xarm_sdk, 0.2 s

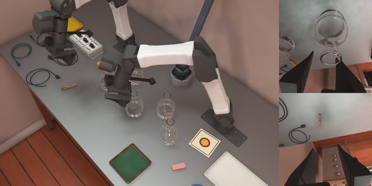R 402 -296 992, 34 0 -94, 0 100 0, 60. L 317 -37 893, 27 -20 -94, 60 80 0, 60. Camera 729 522 1819, -41 -46 -79, -74 67 0
right.set_servo_cartesian([401.9, -295.6, 991.8, 179.7, 19.9, 179.7])
right.set_gripper_position(679)
left.set_servo_cartesian([316.9, -37.0, 893.1, -180.0, 19.3, 143.4])
left.set_gripper_position(679)

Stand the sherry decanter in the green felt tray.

right.set_servo_cartesian([401.9, -295.6, 991.7, 179.8, 19.9, 179.7])
left.set_servo_cartesian([316.9, -37.1, 894.6, -180.0, 19.1, 143.4])
